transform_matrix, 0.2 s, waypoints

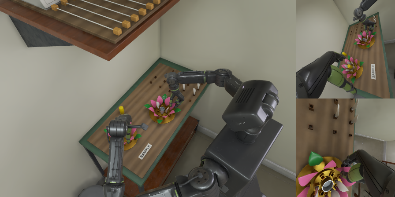R 496 -209 73, 2 53 -85, -51 -72 -46, 10, tips 15 33 124, 24 56 126, 7 58 125, -10 43 55, -22 42 50. L 461 202 310, 0 0 -100, -70 72 0, 96, tips 15 12 123, 21 -106 124, 4 -106 125, -13 -107 122, -28 -104 102. Base. Camera 15 488 1192, 45 -44 -78, -73 -68 -4
right matrix: 0.857 -0.515 0.016 0.496 -0.445 -0.725 0.526 -0.209 -0.259 -0.458 -0.850 0.073; gripper: 0.010; thumb: 0.015 0.033 0.124; index: 0.024 0.056 0.126; middle: 0.007 0.058 0.125; ring: -0.010 0.043 0.055; little: -0.022 0.042 0.050
left matrix: -0.716 -0.698 -0.003 0.461 -0.698 0.716 0.000 0.202 0.002 0.002 -1.000 0.310; gripper: 0.096; thumb: 0.015 0.012 0.123; index: 0.021 -0.106 0.124; middle: 0.004 -0.106 0.125; ring: -0.013 -0.107 0.122; little: -0.028 -0.104 0.102
base: 0.000 0.000 0.000

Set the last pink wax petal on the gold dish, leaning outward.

right matrix: 0.858 -0.513 0.022 0.491 -0.446 -0.723 0.527 -0.215 -0.254 -0.462 -0.849 0.082; gripper: 0.019; thumb: 0.015 0.030 0.124; index: 0.024 0.064 0.126; middle: 0.007 0.064 0.126; ring: -0.010 0.041 0.059; little: -0.022 0.041 0.053
left matrix: -0.716 -0.698 -0.002 0.461 -0.698 0.716 0.001 0.201 0.001 0.002 -1.000 0.311
